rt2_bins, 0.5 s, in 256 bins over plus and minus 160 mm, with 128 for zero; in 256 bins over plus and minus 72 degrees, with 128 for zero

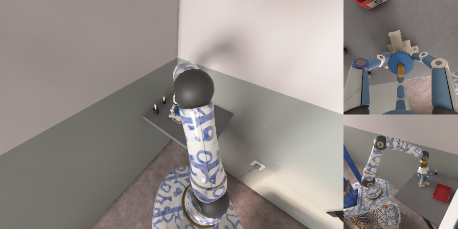R 531 -26 873, 1 0 -100, -100 8 -1, 57, tips 0 -36 147, 32 18 147, -32 19 147. Base. Head -12 48. Camera 17 135 1437, 65 -14 -74, -21 -98 0

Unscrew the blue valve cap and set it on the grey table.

0 128 128 128 128 128 139 189 128 140 123 112 118 121 144 118 121 128 128 128 128 128
